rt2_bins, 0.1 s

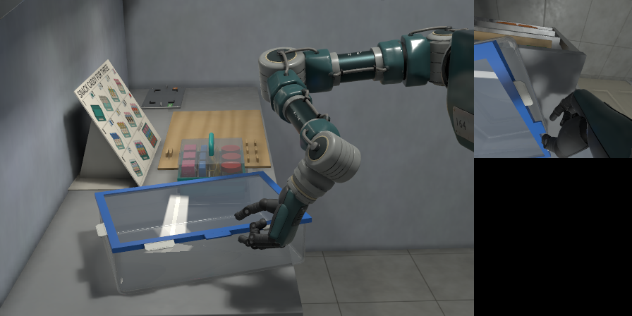R 534 -17 125, 76 -59 -27, -3 38 -93, 14, tips 15 26 124, 15 67 125, 6 43 74, -10 40 66, -22 39 60. Base. Camera 782 1048 644, -21 -92 -33, -97 22 -2

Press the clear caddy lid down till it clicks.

0 129 127 127 128 128 128 215 128 128 128 128 128 128 128 128 128 128 128 128 128 128 128 128 128 128
